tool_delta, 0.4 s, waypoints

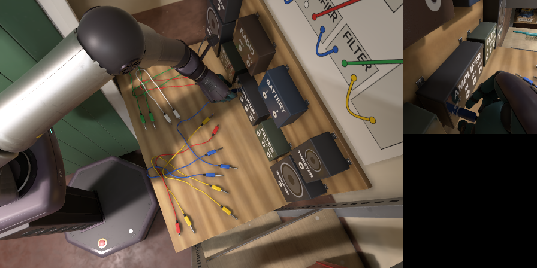R 133 772 407, 57 77 30, 47 0 -88, 10, tips 15 29 124, 15 65 126, 7 43 72, -10 41 64, -21 39 58. Base. Camera 892, 4 95 30, 100 -4 0

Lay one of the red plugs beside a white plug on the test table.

R479490441500500500501t500499499i500500500m500500501r500500501l500500500 B500500500
